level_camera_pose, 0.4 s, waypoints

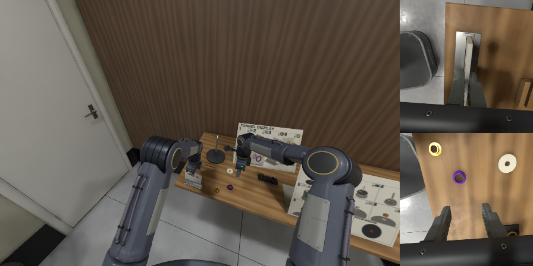R 219 621 484, 0 100 0, 35 0 94, 46. L -41 677 510, -6 100 2, 34 0 94, 5. Base. Camera 773, 0 59 81, 100 0 0
R555655371500600500535500594046 L490669378494600502534500594005 B500500500

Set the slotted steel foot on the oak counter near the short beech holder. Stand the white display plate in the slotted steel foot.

L490671377498600501535500594000
